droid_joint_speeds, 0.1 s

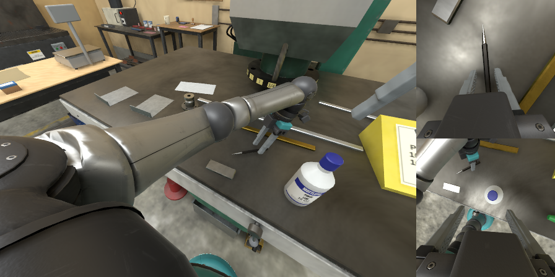R joints 111 46 -74 113 -68 98 -121, 352 -96 316, 16 21 -96, 25 -95 -16, 80. L joints 67 2 -55 48 47 -113 168, 477 70 32, -21 20 -96, 73 68 -2, 34. Torso joints 345. Camera 78 42 445, 58 37 -72, 53 -85 0

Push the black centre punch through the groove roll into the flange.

[0.00, 0.01, 0.00, 0.01, 0.00, 0.00, 0.00, 0.00, 0.00, 0.00, 0.00, 0.01, 0.00, 0.00, 0.01, 0.58, 0.000]
